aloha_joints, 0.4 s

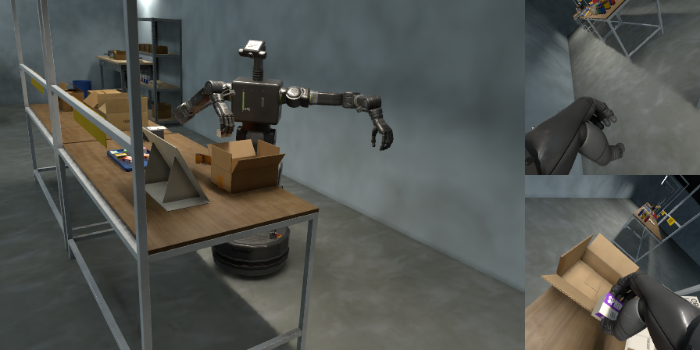R joints 73 25 -46 98 65 -89 10, 521 -53 1018, 0 0 -100, 68 73 -1, 37, tips 15 19 124, 21 71 125, 4 71 125, -12 71 121, -28 69 109. L joints 51 92 -40 77 75 -68 28, 408 694 979, -6 -5 -100, -76 -64 7, 40, tips 15 -19 124, 21 -74 126, 4 -75 125, -13 -75 121, -27 -77 109. Torso joints 260. Base. Camera 2499 445 1491, -93 -15 -32, -17 98 5
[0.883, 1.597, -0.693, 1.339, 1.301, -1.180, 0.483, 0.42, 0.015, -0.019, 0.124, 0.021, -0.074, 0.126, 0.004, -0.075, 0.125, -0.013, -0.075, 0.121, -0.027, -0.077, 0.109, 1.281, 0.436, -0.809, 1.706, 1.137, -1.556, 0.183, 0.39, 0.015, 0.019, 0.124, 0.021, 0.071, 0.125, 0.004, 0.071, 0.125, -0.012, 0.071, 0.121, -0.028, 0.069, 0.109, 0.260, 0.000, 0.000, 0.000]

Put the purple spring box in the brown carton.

[0.888, 1.600, -0.687, 1.342, 1.302, -1.188, 0.483, 0.42, 0.015, -0.019, 0.124, 0.021, -0.074, 0.126, 0.004, -0.075, 0.125, -0.013, -0.075, 0.122, -0.027, -0.077, 0.109, 1.332, 0.209, -0.942, 1.540, 1.002, -1.479, 0.291, 0.23, 0.015, 0.033, 0.122, 0.021, 0.064, 0.123, 0.004, 0.068, 0.124, -0.012, 0.068, 0.121, -0.028, 0.069, 0.109, 0.257, 0.000, 0.000, 0.000]
